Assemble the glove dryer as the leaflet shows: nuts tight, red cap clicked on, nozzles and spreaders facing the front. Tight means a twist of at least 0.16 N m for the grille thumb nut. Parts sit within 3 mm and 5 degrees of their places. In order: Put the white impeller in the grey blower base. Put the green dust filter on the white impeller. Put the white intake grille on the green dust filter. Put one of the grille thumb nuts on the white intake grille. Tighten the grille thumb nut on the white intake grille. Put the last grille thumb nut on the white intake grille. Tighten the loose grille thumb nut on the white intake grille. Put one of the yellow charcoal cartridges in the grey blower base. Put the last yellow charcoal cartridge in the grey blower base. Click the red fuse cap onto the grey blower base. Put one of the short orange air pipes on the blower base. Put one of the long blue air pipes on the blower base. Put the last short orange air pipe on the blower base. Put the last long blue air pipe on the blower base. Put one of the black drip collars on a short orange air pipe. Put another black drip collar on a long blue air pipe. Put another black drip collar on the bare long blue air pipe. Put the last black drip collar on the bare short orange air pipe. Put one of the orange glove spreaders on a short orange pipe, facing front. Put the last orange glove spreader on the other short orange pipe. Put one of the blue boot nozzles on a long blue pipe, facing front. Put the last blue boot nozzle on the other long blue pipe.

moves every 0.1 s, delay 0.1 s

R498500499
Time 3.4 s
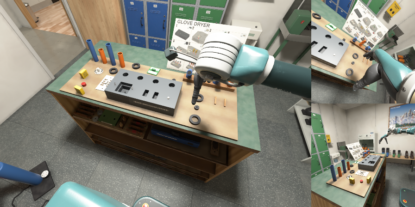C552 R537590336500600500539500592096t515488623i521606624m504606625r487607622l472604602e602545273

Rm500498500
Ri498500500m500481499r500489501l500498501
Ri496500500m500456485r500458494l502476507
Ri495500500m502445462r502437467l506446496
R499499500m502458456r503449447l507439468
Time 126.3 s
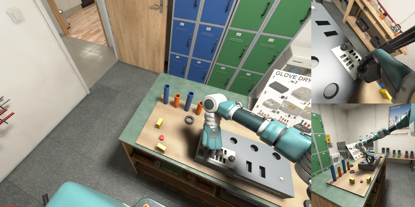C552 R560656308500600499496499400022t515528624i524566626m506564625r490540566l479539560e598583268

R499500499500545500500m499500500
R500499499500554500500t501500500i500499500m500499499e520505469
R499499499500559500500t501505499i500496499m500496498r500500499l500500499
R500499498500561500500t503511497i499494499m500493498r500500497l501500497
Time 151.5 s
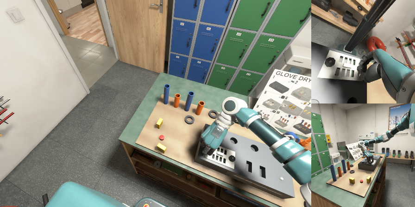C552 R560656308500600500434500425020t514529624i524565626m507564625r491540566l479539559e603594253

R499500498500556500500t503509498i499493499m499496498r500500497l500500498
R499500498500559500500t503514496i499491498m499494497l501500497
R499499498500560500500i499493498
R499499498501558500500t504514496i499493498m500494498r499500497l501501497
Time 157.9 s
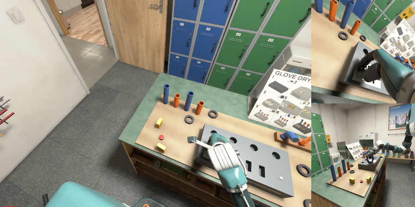C552 R560657308499600500558500581016t513531624i524563626m506561625r490542556l478542551e572631211

R497500499500519500500t500499500m500501500
R498500499500509500500t501498500i499502500m500501500
Rt501497500i500502500m500501500
Rt501495500i500505500m500504500r500500501l501500501
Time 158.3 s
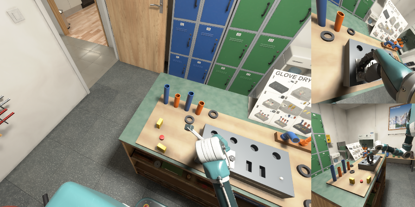C552 R560656308500600500580500560020t512529624i524565626m506564626r491541557l478541551e562635215

Rt501493500i500507499m500508499r500499502
Rt501495500i500505499r499501504l501499505
R499499500500499500500t501498500m500504500r499500504l500499504
R499498500500490500500t501500500l501498504
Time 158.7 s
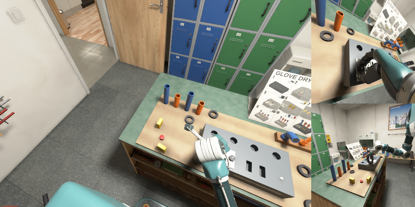C552 R560657307500600500580500560033t514523624i524571625m506571625r491541559l479540553e561635216

R500497500500480500500t501500500m500499500r500500502l500499504
R500498499500467500500r500500502l500500504e540485481
R500499499500457500500r500500502
R499499499500448500500r500500502
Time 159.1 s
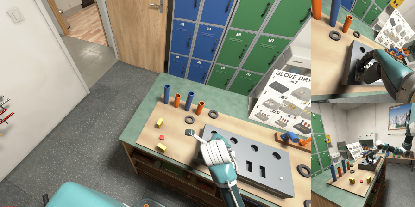C552 R560656308500600500562500578034t515522624i524572625m506572625r490541563l478539558e570632212

R499499499500444501500r500500502
R499499500500442501500
R500499500500442501500r500499501
R499498500500443501500
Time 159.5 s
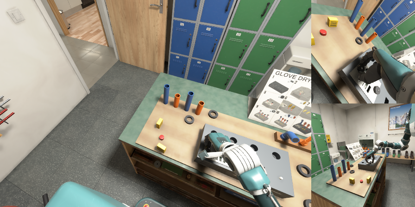C552 R560656308501600499491501600034t515522624i524572625m506571625r490541565l478539560e593618208

R499498500500444502500e539456529
R499498501500444502500e528464536
R502499501500445501500
R499499500499443501500
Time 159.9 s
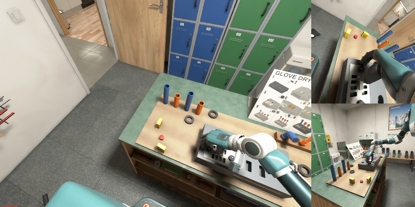C552 R560656308501600500423501564034t515522624i524572625m506571625r490540566l478539560e609601218

R497499500499442501500
R498498501499441501500
R498499501499441501500
R498499500499444500500
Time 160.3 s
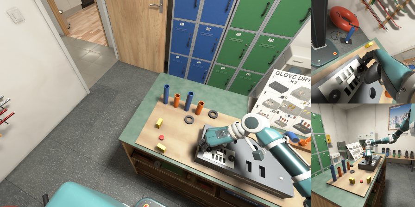C552 R560656308500600500401500490034t515523624i524572625m506571625r490540566l478539560e606601236

R498499500499448500500t500502500i499499500m500499500
R498500499499457500500t500505500i499496500m500495500
R498501499499468500500e492490526
R499502499500481499500t500505500i500496500m500495500
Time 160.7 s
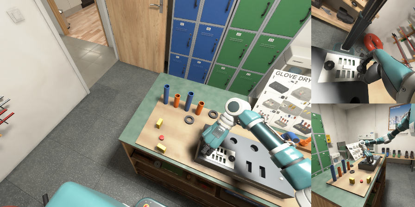C552 R560656308499600500427500431032t515523624i524571625m506571625r490540566l478539560e600599252

Rt500504500i500496500m500495500e501490510
Rt500504500i500496500m500495500
Rt500504500i500496500m500495500
Rt500500499i501500500m500499500
